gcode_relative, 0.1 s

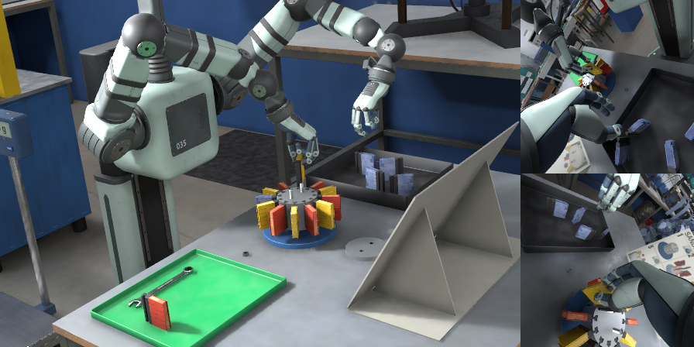R 421 54 151, -17 -3 -98, 84 52 -16, 7, tips 13 30 105, 18 50 104, 3 50 103, -8 34 56. L 485 258 168, 2 10 -99, 21 97 11, 25, tips 12 -21 104, 20 -58 105, 5 -58 105, -8 -34 55. Base. Camera 1416 -1276 784, -60 71 -37, 79 61 -9

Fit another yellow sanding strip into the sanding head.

T1 G91 G1 X0.2 Y1.0 Z-1.8 A-0.1 B0.6 C0.0 S0.0
T2 G91 G1 X0.0 Y0.0 Z0.0 A0.0 B0.0 C0.0 S25.0
